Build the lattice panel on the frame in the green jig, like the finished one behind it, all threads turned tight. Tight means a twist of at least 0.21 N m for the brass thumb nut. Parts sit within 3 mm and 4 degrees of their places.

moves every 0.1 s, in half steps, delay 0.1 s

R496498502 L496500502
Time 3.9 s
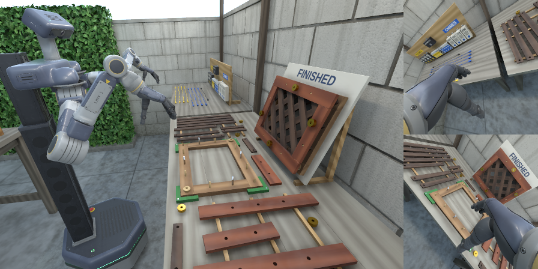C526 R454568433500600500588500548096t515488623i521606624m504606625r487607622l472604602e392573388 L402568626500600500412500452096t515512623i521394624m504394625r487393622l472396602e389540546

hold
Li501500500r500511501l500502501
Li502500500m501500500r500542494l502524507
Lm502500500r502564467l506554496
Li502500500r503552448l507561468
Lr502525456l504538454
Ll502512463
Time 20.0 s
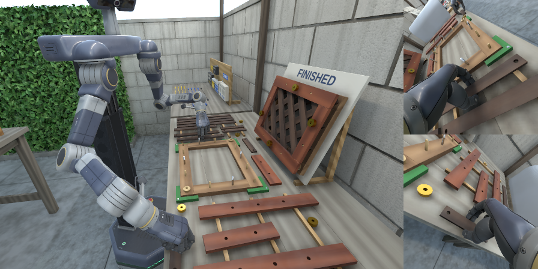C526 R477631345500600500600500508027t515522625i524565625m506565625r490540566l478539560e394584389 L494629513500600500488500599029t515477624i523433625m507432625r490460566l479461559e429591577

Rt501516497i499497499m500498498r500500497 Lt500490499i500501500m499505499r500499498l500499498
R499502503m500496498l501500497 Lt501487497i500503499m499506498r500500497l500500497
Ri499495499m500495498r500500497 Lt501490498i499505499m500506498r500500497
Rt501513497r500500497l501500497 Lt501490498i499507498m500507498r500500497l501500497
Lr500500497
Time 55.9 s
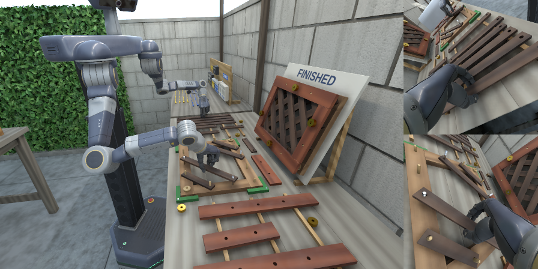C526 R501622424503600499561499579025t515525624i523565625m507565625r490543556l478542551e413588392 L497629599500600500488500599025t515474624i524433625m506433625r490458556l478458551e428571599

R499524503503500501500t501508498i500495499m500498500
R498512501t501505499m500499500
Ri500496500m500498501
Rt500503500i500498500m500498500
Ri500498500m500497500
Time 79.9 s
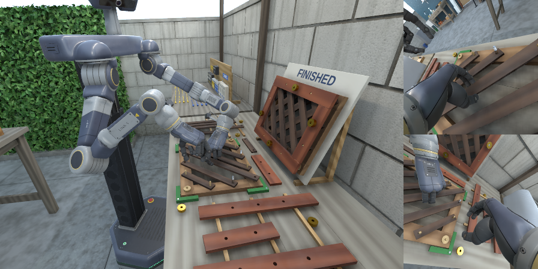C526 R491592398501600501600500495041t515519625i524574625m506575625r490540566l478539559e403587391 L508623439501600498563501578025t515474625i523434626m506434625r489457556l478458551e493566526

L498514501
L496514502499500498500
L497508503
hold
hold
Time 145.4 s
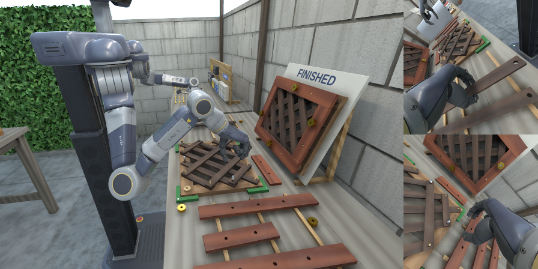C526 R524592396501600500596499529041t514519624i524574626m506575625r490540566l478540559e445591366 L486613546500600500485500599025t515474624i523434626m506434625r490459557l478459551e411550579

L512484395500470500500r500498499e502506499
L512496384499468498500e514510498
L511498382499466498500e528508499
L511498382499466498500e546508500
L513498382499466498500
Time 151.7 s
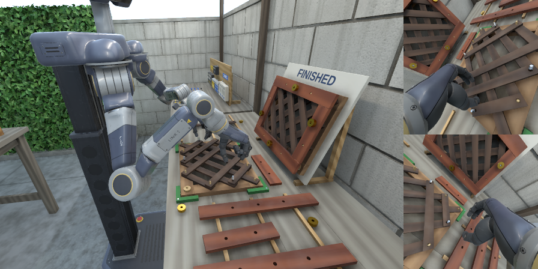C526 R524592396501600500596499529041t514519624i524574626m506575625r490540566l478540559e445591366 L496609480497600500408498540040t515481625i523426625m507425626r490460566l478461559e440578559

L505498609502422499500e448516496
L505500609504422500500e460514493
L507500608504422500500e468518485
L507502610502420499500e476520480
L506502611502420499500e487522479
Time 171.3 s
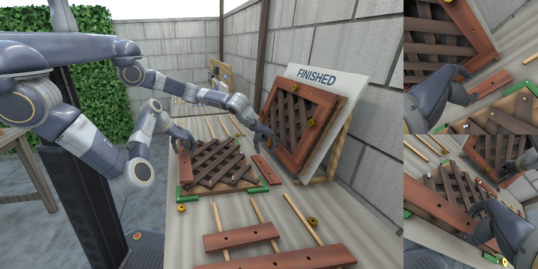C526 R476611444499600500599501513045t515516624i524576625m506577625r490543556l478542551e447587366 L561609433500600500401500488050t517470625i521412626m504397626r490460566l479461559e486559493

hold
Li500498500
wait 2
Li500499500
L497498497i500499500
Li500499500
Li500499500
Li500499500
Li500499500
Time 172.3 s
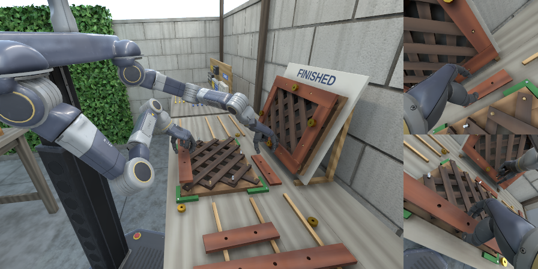C526 R476611444499600500599501513045t515516624i524576625m506577625r490543556l478542551e447587366 L561608433500600500401500488054t517470625i521408626m504394625r490460566l479461559e486559493

R497504499499500498500 L497508499i500499500
R497514497498500494500 L496530502i500499500
R497522497 L493544503i500499500
R499524498501502497500 L493548505500498500500i500499500
R497518499 L495544504i500499500
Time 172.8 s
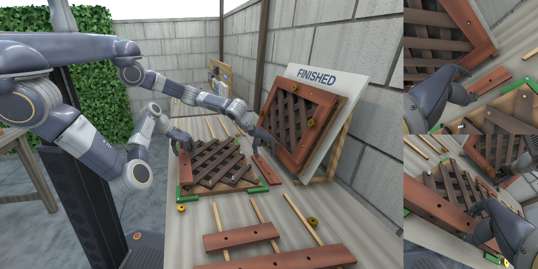C526 R476615444502600499599498513045t515516624i524576625m506577625r490543556l478542551e446588365 L560616434500600500401500488055t517470625i521406626m504394625r490460566l479461559e484562493

L496536500i500499500e496510495
L497528499i500499500
L497526499i500499500
L497524499i500499500
L497520499i500498500
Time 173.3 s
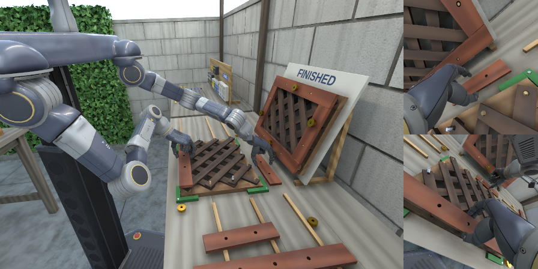C526 R476617444502600500599498512045t515516624i524576625m506576625r490543556l478542551e445589365 L560626434500600500401500488056t517470625i521404626m504394625r490460566l479461559e483566491

L499516498
L499510498i500498500
L500506500i500497499
L502506499i500496499
L502506499i500495498
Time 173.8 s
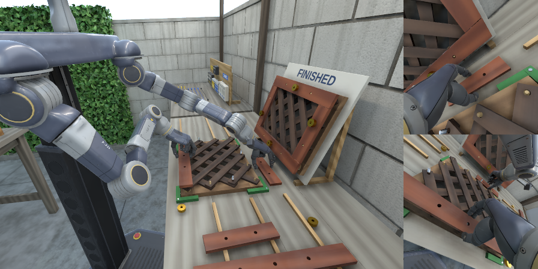C526 R476617444502600500599498512045t515516624i524576625m506576625r490543556l478542551e445589365 L561629434500600500401500488058t517470625i521400626m504394625r490460566l479461559e482568490

L502504499i500498500
Rt500515498 L500504500
L500504500i500502501
L500502500i500498499
L499500498
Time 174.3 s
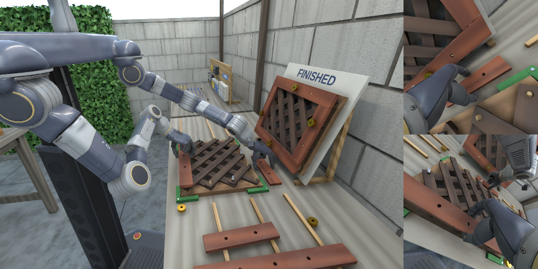C526 R476617444502600500599498512045t515516624i524576625m506576625r490543556l478542551e445589365 L562631434500600500401500488059t517470625i521397625m504394625r490460566l479461559e482568489

Lt500501500
Li500497499
Li500497499
R499500498500498500500 Lt498498500i503502500m502505500
R499504498 Li503503500
R499506498499498503500 Li502502500m501506501
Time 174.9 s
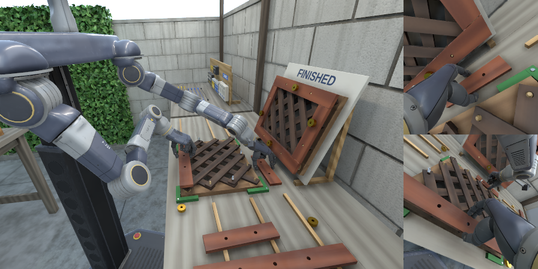C526 R476617444502600500599498513045t515516624i524576625m506576625r490543556l478542551e445589365 L562631434500600500401500488059t517471625i521399626m505395625r490460566l479461559e482568489

R499508498 Lt499498499i501494498m500506500
R499508498 Lt499498500m500505500
R497508497500504500500 Lm500504500
R497506497 Lt499499500m500505500
R499508498 Lt499498500m500505500
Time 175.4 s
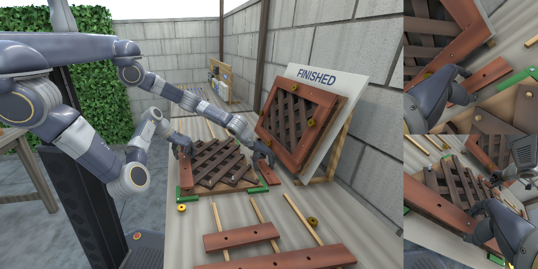C526 R476619444501600499599499513045t515516624i524576625m506577625r490543556l478542551e444589365 L562631434500600500401500488052t516469625i523401626m506404625r490460566l479461559e482568489

R497506497500498500500 Lm500505500
R495502498 Lt499500499i500496499m500501500
R495500498 Lt500494497i500499500m500503500r500500498l500499499
Lt500489496i500503501m500505500r500500497l500500497
Lt501487496i500505501m500506500l501500497
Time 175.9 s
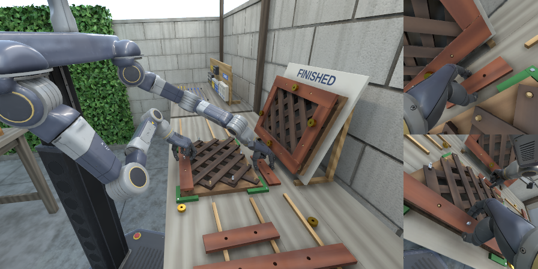C526 R476621444501600499599499513045t515516624i524577625m506577625r490543556l478542551e443590364 L562631434500600500401500488052t516469624i523399626m506407625r490460566l479461559e482568489

Lt501490497m500507500r500500497l501500497
Lt500491497r500500497l501499497
hold
Lr500500497l500500498
Lm500508500l500500498
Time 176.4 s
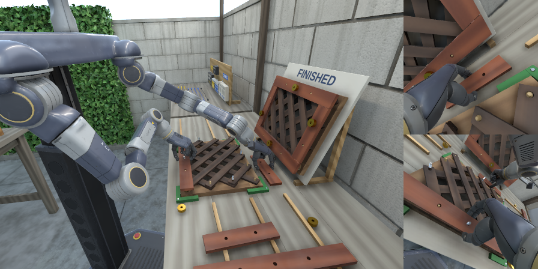C526 R476621444501600499599499513045t515517624i524577625m506577625r490543556l478542551e443590364 L562631434500600500401500488046t516466623i523403627m506406625r490460560l479460554e482568489

Lr500499497l500500498
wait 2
Lt500496499m500504500
Lt500501500m500501500r500501501l500500501
Lt500501500i500498500m500498500
Lt500502500i500497499m500497500
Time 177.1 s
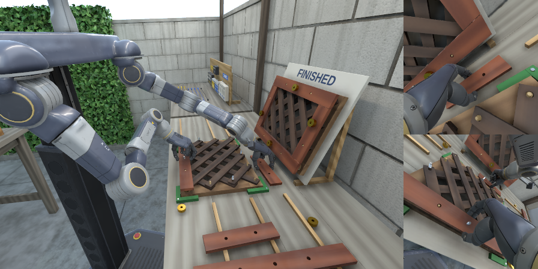C526 R476621444501600499599499513045t515517624i524577625m506577625r490543556l478542551e443590364 L562631434500600500401500488047t516467623i523403627m506406625r490459558l479460552e482568489

Lt500503500i500496499m500496500
Lt500514501i500497499m500491500r500500502l500500501
Lt499532502i500493498m500487500l500500502
Lt499539500i500493498m500488500r499499504
Lt499538496m500496500r500500504l500500502
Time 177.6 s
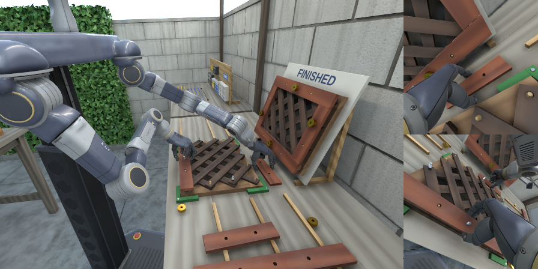C526 R476621444501600499599499513045t515517624i524577625m506577625r490543556l478542551e443590364 L562631434500600500401500488067t516480625i523400626m506396625r491460560l478460554e482568489

Lt499534491m500501499r500500504
Lt499535489r500500502l500500502
Lt499537487r500500502
Lt499538486m500494498l500500502
Lt499539485m501492498
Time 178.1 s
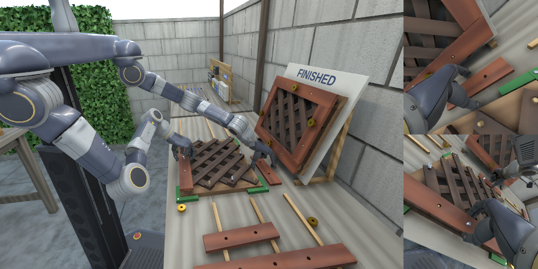C526 R476621444501600499599500513045t515516624i524576625m506576625r490543556l478542551e443590364 L563631435501600500401501487082t516495626i523395624m506400626r490460565l478460557e482568489

Lt496540484m500490498l500500502
Lt496542482m500489497
Rt499515497i499493499 Lt499544481m500489497l501500501
Lt500546479m500488496l501501501
Lm500487496
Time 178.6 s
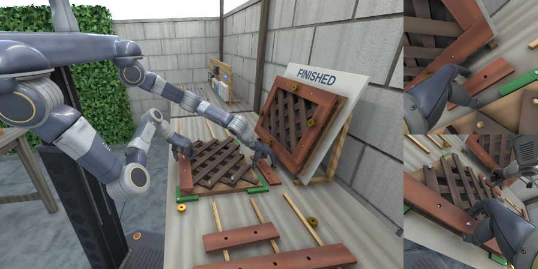C526 R476621444501600499599499513045t515516624i524576625m506576625r490543556l478542551e443590364 L563631435501600500401501486084t516496627i523395624m507399627r490460566l478460559e482568489

Lm499486495
Lm499485495
Lm499484494
L482492494m499484494
L478480494m499483494
L477456492m498483494e504486514
L479426492m498485494e508474518
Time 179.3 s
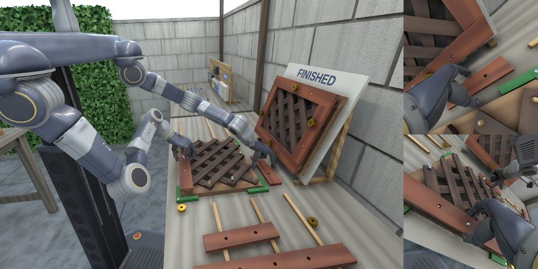C526 R476621444500600499599500513045t515515624i524575625m506575625r490543556l478542551e443590364 L563631435499600500401499487083t517493627i523395624m507395626r490460566l479461560e482568490

Rt499517498i500496500m501495499 L481410491m498484493e509470516
L483434492
L485470489
R499506498500500500500t503512499i499495499m500495499 L483492490m500494498
Rt503513498i499494499m499495499r500500501 Lm501496499
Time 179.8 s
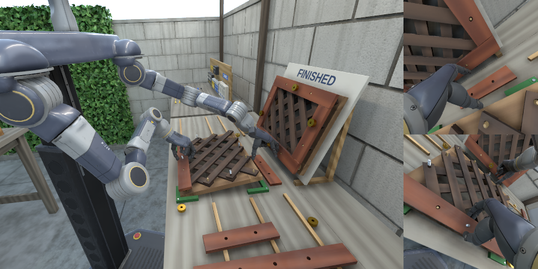C526 R475620444501600500599499513039t513519624i524573625m507573625r490543556l478542551e443589364 L562616435502600501401502486091t518496627i523395624m505385621r490460566l479461560e484563493

Rt503514498m499494499 Lm501498500
Rt502515498i500494499 Lt498537483m501499501
Rt502512498i499491498m500491497r500500499 Lt503490505i498502500m498502502
Ri499490498m500490497 Lt502491506i498498499m498507502
Rm500489497 Lt503487507i498499499
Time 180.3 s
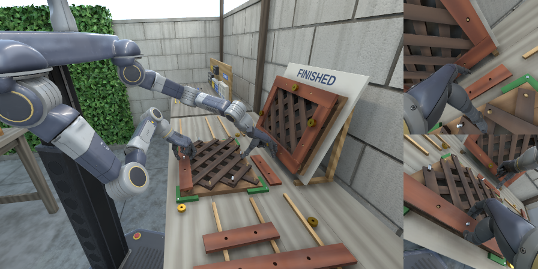C526 R476620443501600500599499512038t514522624i524575626m506575626r490543557l478542551e443589364 L560616434500600500401500488096t516532613i523395625m505384622r490460566l479461560e484563493

Lt502485506i499503500m500507501
Lt502485505i500504501m500507501
L497498499t501488504i500505501m500507501
Lm500506501
Lm500505501
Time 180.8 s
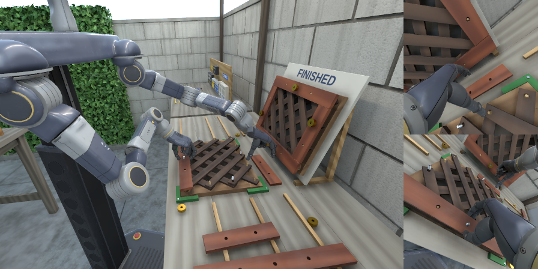C526 R476620443501600500599499512038t514521624i524574625m507574625r490543556l478542551e443589364 L560616434500600500401500488096t520509624i521398625m504395624r490460566l479461560e484563493

Lt501498501
Lt502494501
Lt501491501
Lt500492501
Lt500490500
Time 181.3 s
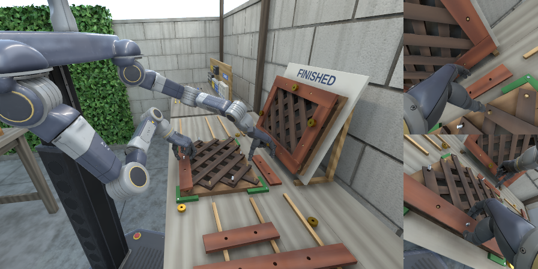C526 R476620443501600500599499512038t514521624i524574625m507574625r490543556l478542551e444589364 L560616434500600500401500488085t522501626i521400625m504400625r490460566l479461560e484563493

Rt501511498 Lt501489500
L500506500t501490500
L501518502500498500500t501492499
L501526502t501493499
L500528500t501494499
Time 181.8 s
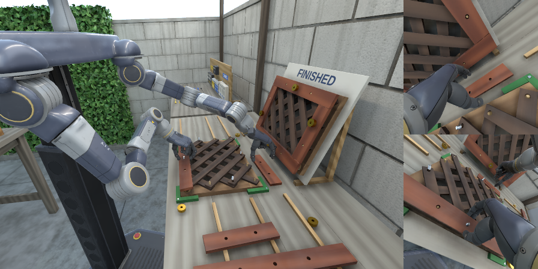C526 R476620443501600500599499512038t514521624i524574625m507574625r490543556l478542551e444589364 L561619435500600500401500487071t522487626i521400625m504400625r490460566l479461560e483564492

L497526499500500500500t500495499
L497526497t500495499
L497524499
L497520499500500500500e502502495
L497514499
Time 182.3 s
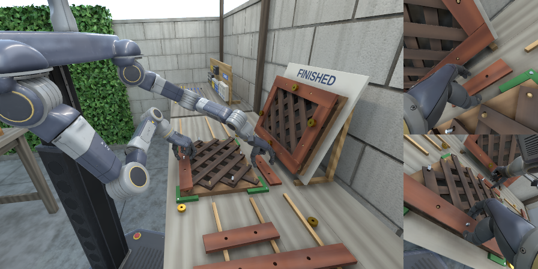C526 R476620443501600500599499512038t514521624i524574625m507574625r490543556l478542551e444589364 L561626435500600500401500487063t523478624i521400625m504400625r490460566l479461560e482567491

L499508498
Rt500512498 L502506499
L502506499
L500504500
L500504500
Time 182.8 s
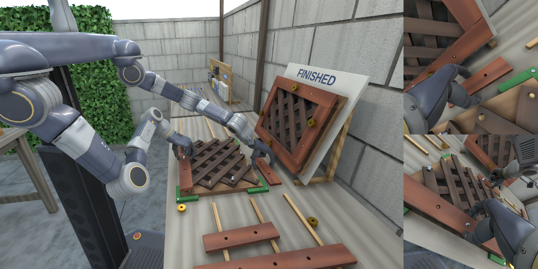C526 R476620443501600500599499512038t514521624i524574625m507574625r490543556l478542551e444589364 L561630435499600500401499487062t523478624i521400625m504400625r490460566l479461560e482567490

L500504500
L501504497
L501502497
hold
hold
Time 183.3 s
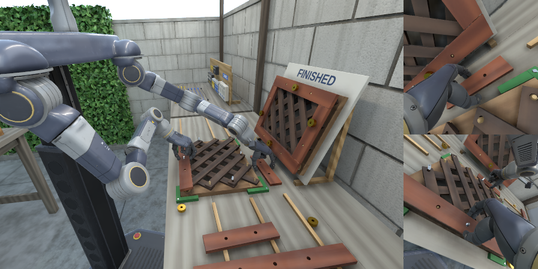C526 R476620443501600500599499512038t514521624i524574625m507574625r490543556l478542551e444589364 L562631435499600500401499487062t523478624i521400625m504400625r490460566l479461560e483568489

Lt492500500i503506500m502506500
hold
Li502506500
Li500506500m501505500
Lt499500500i500506500m501505500
Lt499503500i500506500m500505500
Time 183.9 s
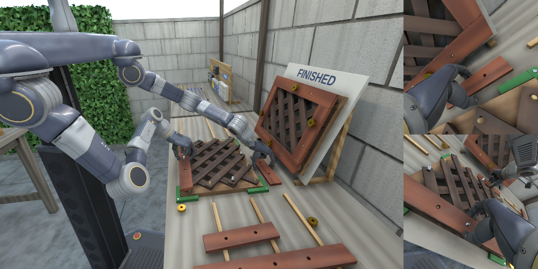C526 R476620443501600500599499512038t514521624i524574625m507574625r490543556l478542551e444589364 L562631435499600500401499487055t516477624i524408625m506406625r490460566l479461560e483568489

Lt500504500i500506500m500505500
Lt500504500i500506500m500505500
Lt500503500i500506500m500505500
Lt500503500i500505500m500505500
Li500505500m500505500
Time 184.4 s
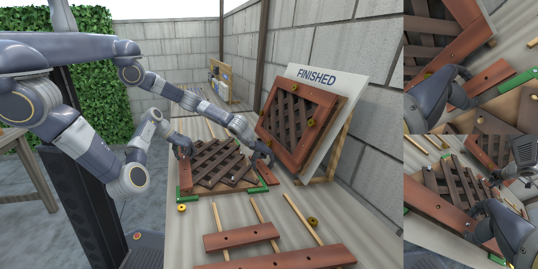C526 R476620443501600500599499512038t514521624i524574625m507574625r490543556l478542551e444589364 L562631435499600500401499487051t515481624i524417625m506414625r490460566l479461560e483568489

Lt500502500i500500501m500505500
Rt499511498i500492499 Li500499500m500505500
Lt500501500m500505500
Lm500505500
Lt500497500i500502500m500501500
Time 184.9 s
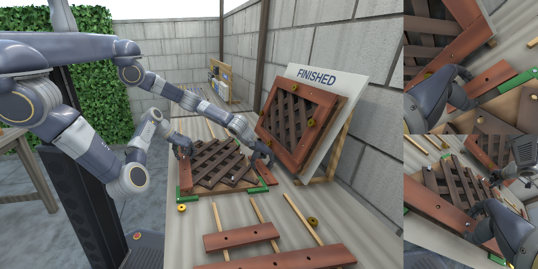C526 R476620443501600500599499512038t514521624i524574625m507574625r490543556l478542551e444589364 L562631435499600500401499487049t515484624i524419625m506421625r490460566l479461560e483568489

Lt501491499i500505500m500502500r500500498l500499498
Lt501485498i500507500m500504499r500500497l501500497
Lt501486498m500506499
Lt501486498i499507499m500508498r500500497l501500497
L497500499r500500497
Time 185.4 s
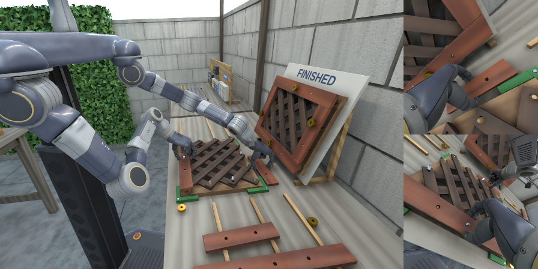C526 R476620443501600500599499512038t514521624i524574625m507574625r490543556l478542551e444589364 L562631435499600500401499487045t515482624i524421625m506421625r490460563l479461557e483568489

Lt500486498l500500497
Lr500500497l500500498
R493508499t499507499i499494499m500493498
Rt500502500i500499500m500498500 Lr500499497l500499498
Rt500499500i500501500m500501500
Rt500497500i500503500m500502500
Rt500496500i500503500m500503500 Lr499499499l500499499
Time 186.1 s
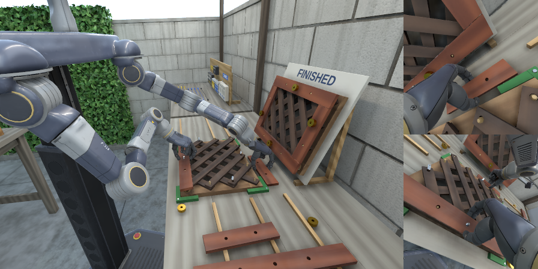C526 R476620443501600500599499512039t514521624i524575626m507575626r490543556l478542551e444589364 L562631435499600500401499487045t515482624i523422625m506422625r491460558l479460553e482568489

Rt500493501i500505500m500505500r500500501l500500501
Rt501486501i500508500m500509500r500497503l501498503
Rt502484501i500506500m500507500r500498506l501497504 Lr500499499l500499499
Rt502484501r500499504l501498506
Rt501496500m499500500r500500503
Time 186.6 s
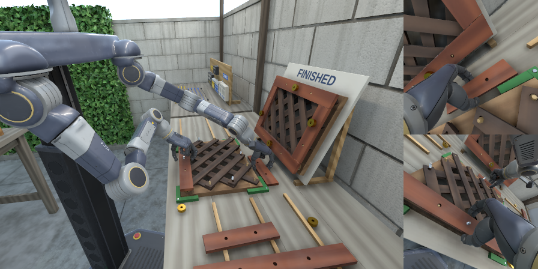C526 R475621443501600499599499513061t515508624i524584626m507585626r490541560l479539555e443589364 L562631435499600500401499487045t515482624i523422625m506422625r490458556l478458551e482568489

Rt500502500r500500502l500500503
Rt500504500r500500502l500500502
R497498499t500503500r500500502
Rr500500502l500500501
R497494499r500500502
R500478496500502500500
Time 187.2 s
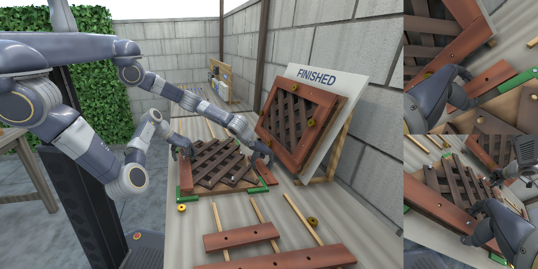C526 R475621443501600499599499513061t515509624i524584626m506584626r490541564l479539559e443590364 L562631435499600500401499487045t515482624i523422625m506422625r490458556l478458551e482568489

R506460484500506500500r500499501e517490499
R521444458500516500500e519488490
R536444431500526500500
R550464407500534500500
R559486394500542500500
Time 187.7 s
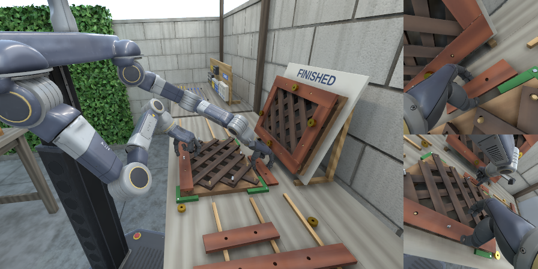C526 R482609432501600500600499498060t515509624i524584626m506584626r490540566l478539559e446588362 L562631435499600500401499487045t515482624i523422625m506422625r490458556l478458551e483568489

R562496389500544500500
R562500389500544500500e488506457
R562500389499544498500e493502462
R562498389499542498500e495498467
R559498388500542500500e498496470
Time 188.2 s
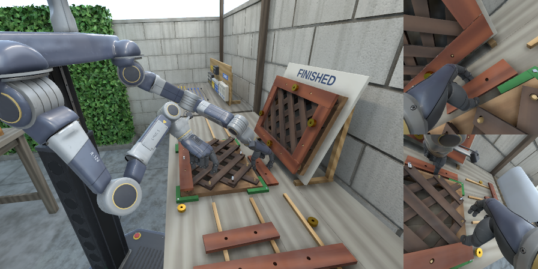C526 R499608402501600500590499457060t515509624i524584626m506584626r490540566l478539559e442590351 L562631435499600500401499487045t515482624i523422625m506422625r490458556l478458551e483568489

R562498389500544500500e507492475
R562500389500544500500e512488477
R562500389500544500500e517482480
R562498389497542499500e523478482
R560498390497542499500e528474484
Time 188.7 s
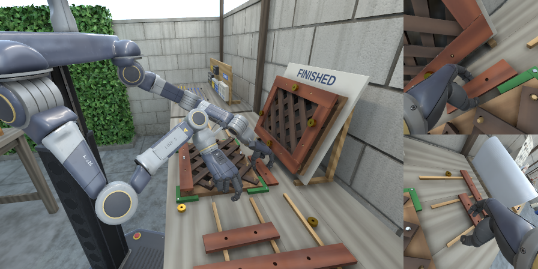C526 R517608370500600500565500424060t515509624i524584626m506584626r490540566l478539559e444587343 L562631435499600500401499487045t515482624i523422625m506422625r490458556l478458551e482568489

R560498390499544498500e533470486
R561498392499544498500e540462487
R562498391500542500500
R558498395500540500500
R546502413499534498500
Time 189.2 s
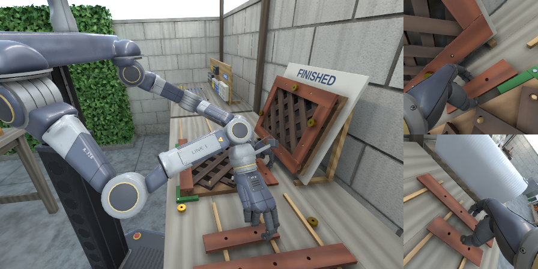C526 R535608340499600500529500404060t515509624i524584626m506584626r490540566l478539559e454578339 L562631435499600500401499487045t515482624i523422625m506422625r490458556l478458551e482568489

R534510438499526498500
R518522466499514498500
R506526489
R499516498
hold
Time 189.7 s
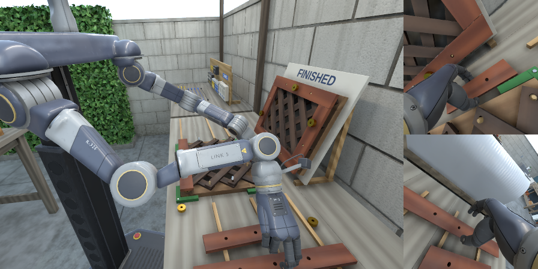C526 R542613328500600500513500401060t515509624i524584626m506584626r490540566l478539559e460570340 L562631435499600500401499487045t515482624i523422625m506422625r490458556l478458551e482568489

hold
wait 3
R496498502
hold
hold
R496520502
